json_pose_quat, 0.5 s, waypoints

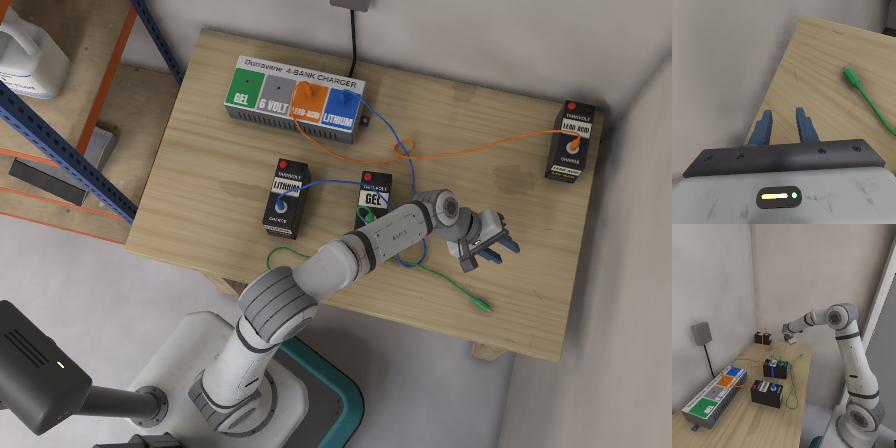R 620 -278 119, 26 -65 -71, -72 36 -59, 34. Base. Camera 188 -281 1538, 19 21 -96, 61 -79 -6
{"arm": {"position": [0.620, -0.278, 0.119], "rotation": [0.037, 0.421, -0.824, 0.377], "gripper": 0.034}, "base": [0.000, 0.000, 0.000]}

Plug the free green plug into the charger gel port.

{"arm": {"position": [0.545, -0.288, 0.072], "rotation": [0.233, 0.603, -0.706, 0.291]}}
